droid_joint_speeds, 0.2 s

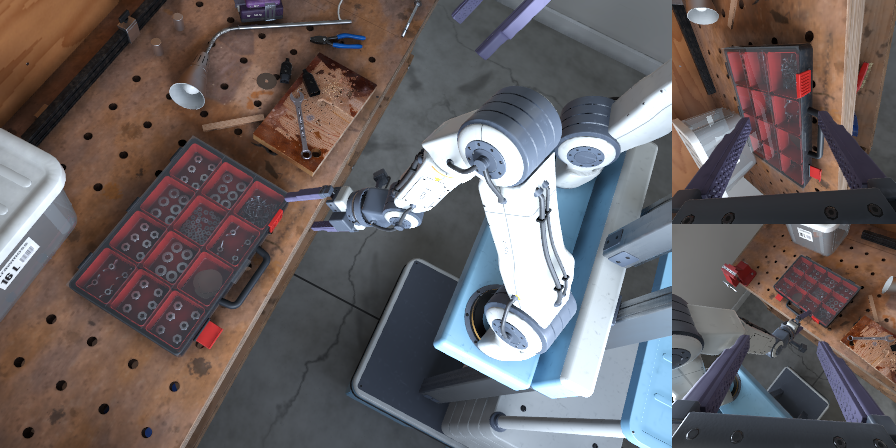R joints -7 -17 93 31 81 160, 560 -23 623, 30 55 -78, 54 -77 -34, 80. L joints -18 31 145 27 -39 79, 683 129 175, 66 9 -74, -75 5 -66, 80. Torso joints 881. Camera 573 521 1124, 4 -39 -92, -89 -44 15

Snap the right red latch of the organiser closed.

done
